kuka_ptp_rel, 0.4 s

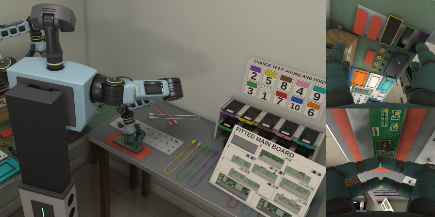R joints 81 50 -127 120 -116 79 -80, 293 -272 881, -14 -36 -92, 94 -35 -1, 2, tips 19 -9 109, 19 9 109, -19 8 109, -19 -7 109. L joints 116 73 -102 113 102 -98 130, 418 320 1177, 0 0 -100, 0 -100 0, 112, tips 19 66 131, 19 -66 131, -19 -66 131, -19 66 131. Torso joints 821. Base. Camera -1015 -670 1982, 83 18 -53, 25 -96 7

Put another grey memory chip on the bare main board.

R: PTP_REL {A1 -0.85, A2 -0.52, A3 -0.11, A4 -0.99, A5 -0.49, A6 -0.65, A7 0.06}
R: GRIP(0.0)
